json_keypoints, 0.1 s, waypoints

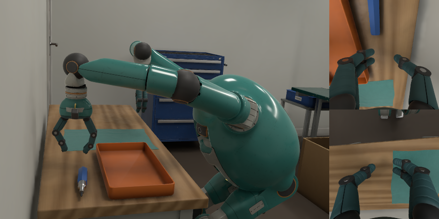R 396 -124 88, 0 0 -100, 0 100 0, 39, tips 0 -29 146, 12 27 147, -12 27 147. L 664 311 69, 0 0 -100, 99 -11 0, 43, tips 0 31 145, 12 -29 147, -12 -29 147. Base. Camera 683 1329 422, -26 -94 -22, -97 25 7
{"right": {"points": [395.4, -123.7, 207.9, 395.6, -153.2, 87.9, 395.6, -94.3, 87.9], "thumb": [0.0, -28.6, 145.7], "index": [11.5, 27.4, 146.7], "middle": [-11.5, 27.4, 146.7]}, "left": {"points": [663.8, 311.1, 188.6, 695.2, 307.4, 68.6, 632.4, 314.1, 68.5], "thumb": [0.0, 30.9, 145.2], "index": [11.5, -29.3, 146.8], "middle": [-11.5, -29.3, 146.8]}, "base": [0.0, 0.0, 0.000]}

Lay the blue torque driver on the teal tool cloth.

{"right": {"points": [395.2, -123.6, 208.1, 395.3, -153.3, 88.1, 395.3, -93.9, 88.1], "thumb": [0.0, -28.9, 145.8], "index": [11.5, 27.8, 146.8], "middle": [-11.5, 27.8, 146.8]}, "left": {"points": [662.3, 313.6, 188.7, 694.4, 309.8, 68.9, 631.5, 316.8, 68.5], "thumb": [0.0, 31.4, 144.9], "index": [11.5, -29.7, 146.9], "middle": [-11.5, -29.7, 146.9]}, "base": [0.2, -0.1, 0.000]}
